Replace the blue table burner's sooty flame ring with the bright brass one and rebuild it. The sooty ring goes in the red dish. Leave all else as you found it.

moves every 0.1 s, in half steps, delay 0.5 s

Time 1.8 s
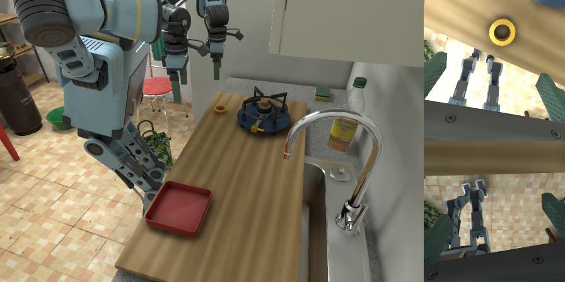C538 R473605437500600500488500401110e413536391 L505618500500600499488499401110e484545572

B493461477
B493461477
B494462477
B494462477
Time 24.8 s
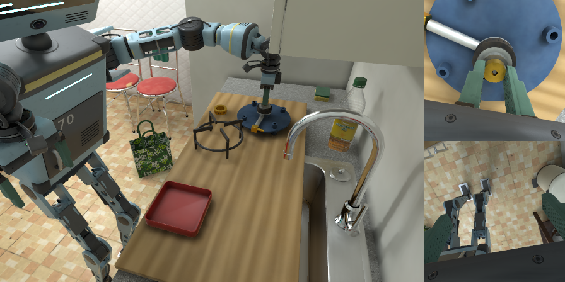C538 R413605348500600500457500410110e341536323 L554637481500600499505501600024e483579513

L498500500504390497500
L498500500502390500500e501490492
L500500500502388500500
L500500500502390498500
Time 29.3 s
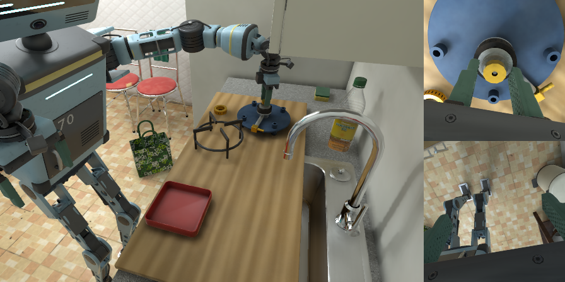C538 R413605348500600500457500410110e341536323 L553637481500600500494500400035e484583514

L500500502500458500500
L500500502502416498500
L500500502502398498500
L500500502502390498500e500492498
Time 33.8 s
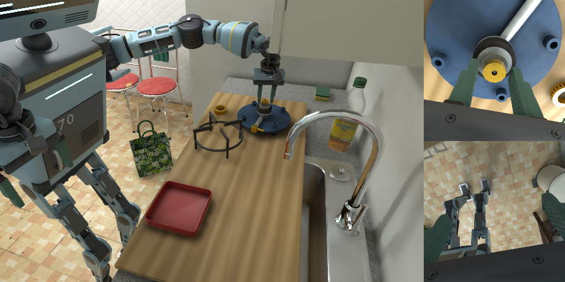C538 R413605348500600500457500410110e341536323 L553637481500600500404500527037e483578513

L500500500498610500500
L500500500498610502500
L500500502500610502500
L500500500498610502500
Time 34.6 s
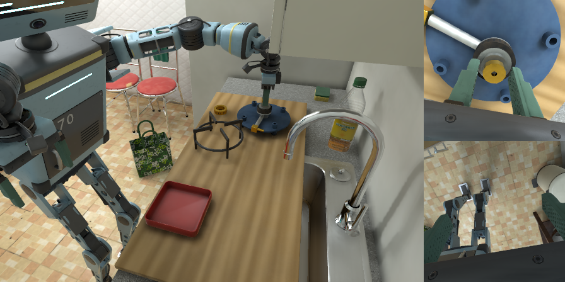C538 R413605348500600500457500410110e341535323 L553637481500600500547500589037e484580513

L500500498500586500500
L500500500498560500463
L500500502500534502500
L500500500500514502500
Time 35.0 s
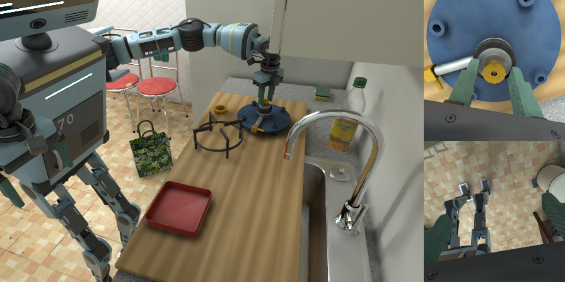C538 R413605348500600500457500410110e341535323 L553637481500600500594500535037e484581514

L500500500500504500500
hold
hold
hold
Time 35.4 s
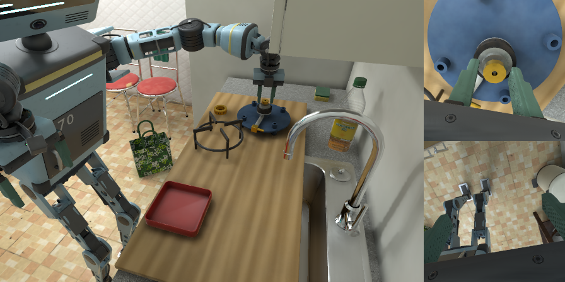C538 R413605348500600500457500410110e341536323 L553637481500600500598500479028e484581514

hold
L500500500500464500500
L500500500500428500500
L500500500502406498500
L500500500502394498500e498490500
L500500500502390498500
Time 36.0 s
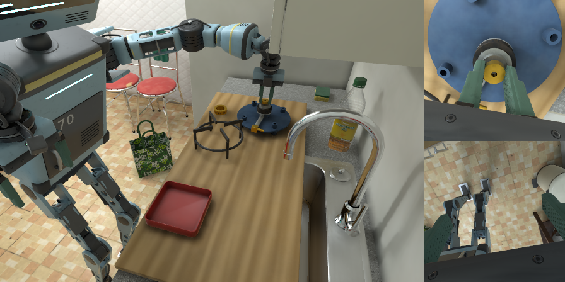C538 R413605348500600500457500410110e341536323 L553637481500600500597500475024e484582514

L500500500502390498500
L502500500502390498500
L502500500504388497500
L502500500504388497500
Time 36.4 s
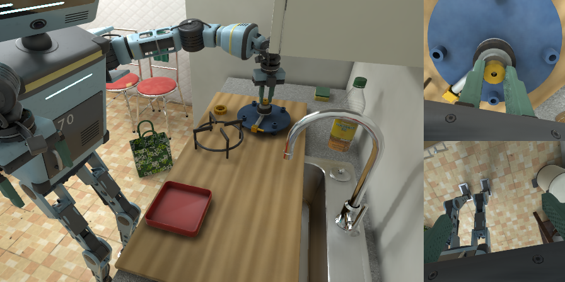C538 R413605348500600500457500410110e341536323 L553637481500600500595500530024e484581514

L502500500504390497500
L502500502504390497500e497488496
L502500502504388497500
L502498502504388497500
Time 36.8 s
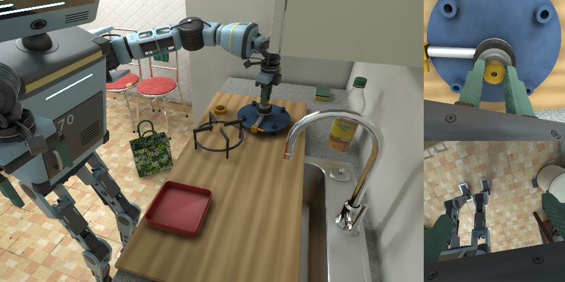C538 R413605348500600500457500410110e341536323 L553637481499600499542501591024e484580513

L502498502504390497500
L500496502504390497500
L500496502502390498500
L500496502502390498500
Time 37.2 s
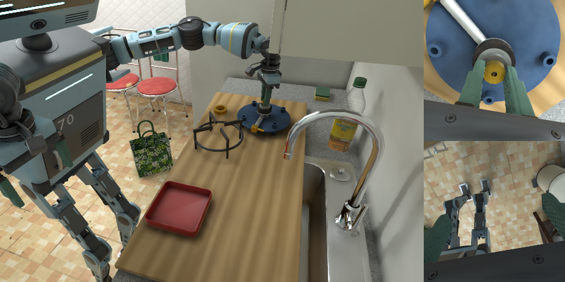C538 R413604348500600500457500410110e341536323 L553637480499600499451500587024e483579513

L500498502502390500500
L500496502502400500500e499490492
L500496502502416498500
L500496502502450498500
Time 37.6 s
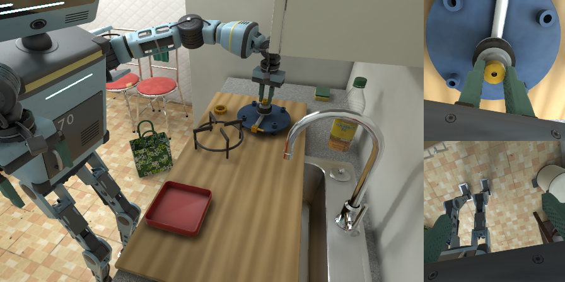C538 R413605348500600500457500410110e341536323 L553636480500600500406500533024e483577513

L498500502500482500500
hold
hold
L500492502
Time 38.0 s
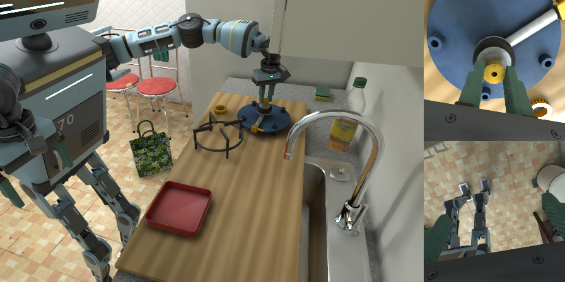C538 R413605348500600500457500410110e341536323 L553636481500600500410500457024e483576512

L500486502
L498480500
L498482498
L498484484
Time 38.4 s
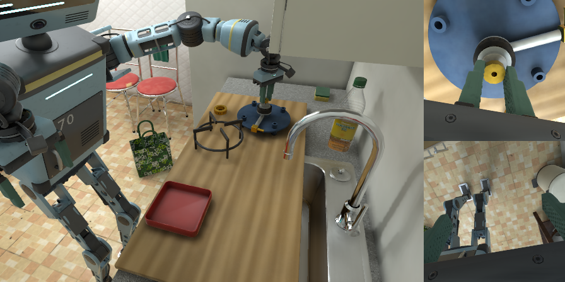C538 R413605348500600500457500410110e341536323 L553636481500600500417500444024e483576512

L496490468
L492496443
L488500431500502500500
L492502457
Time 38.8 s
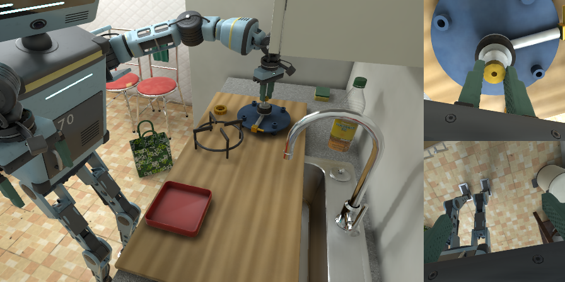C538 R413605348500600500457500410110e341536323 L553633481500600500417500444025e483574512

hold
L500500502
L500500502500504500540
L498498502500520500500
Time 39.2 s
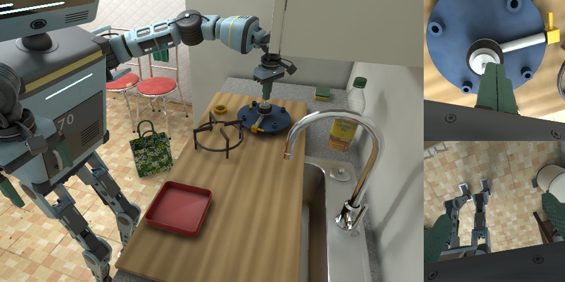C538 R413605348500600500457500410110e341536323 L552631472500600500417500445000e483573506

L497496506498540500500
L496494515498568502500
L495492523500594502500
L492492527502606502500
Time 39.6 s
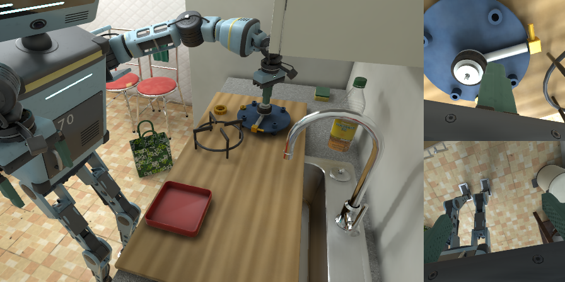C538 R413605348500600500457500410110e341536323 L551631469500600500416500446000e484573505

L490492528502608500500
L486494528504608499500
L484496529504606497500
L484498530505606495500
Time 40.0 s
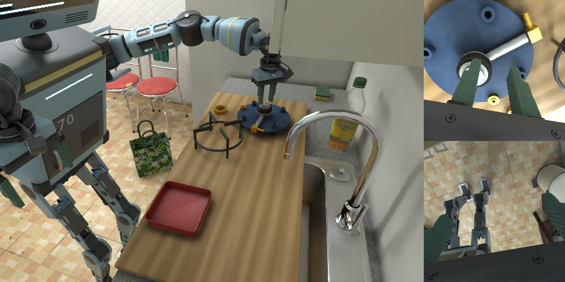C538 R413605348500600500457500410110e341536323 L551630471500600500402500482040e483573509

L482502531505606491500e482494559
L482506529504604487500e471494571
L480508531504602483500
L480514529501600478500
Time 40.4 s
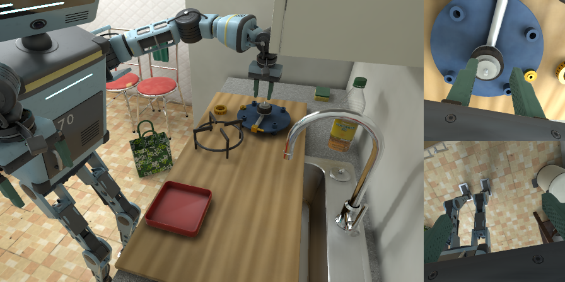C538 R413605348500600500457500410110e341536323 L548628477502600502419500559040e481573518

L480514527494598475500
L478524527488594471500
L479528525481588468500
L481528521474574469500
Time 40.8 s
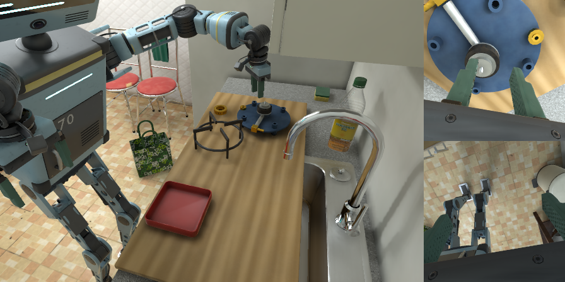C538 R413605348500600500457500410110e341536323 L543630484515599500495500600040e475573533

L482528517470564474500
L486530514468552476500
L491530507465540479500
L493532505465534481500
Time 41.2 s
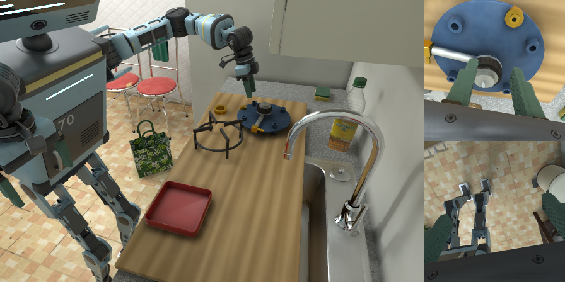C538 R413605348500600500457500410110e341536323 L539634490530592476562500579040e463582554

L497528505465528483500
L498524502470518486500
L498516500476510489500
L498508498
